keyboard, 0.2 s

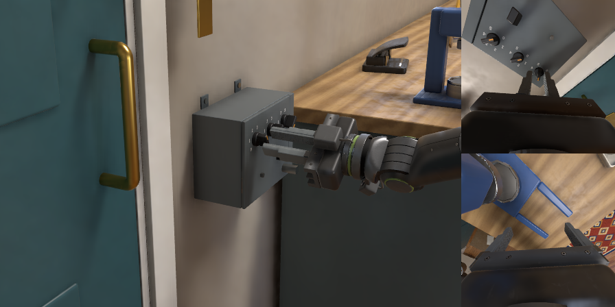R 577 252 1237, 1 100 0, 96 -1 29, 110. L 68 343 995, -88 -1 47, -40 55 -74, 24. Camera 365, 0 34 94, 100 1 0

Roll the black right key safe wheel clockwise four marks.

L> d18 r1 w5 i15 e1 l8
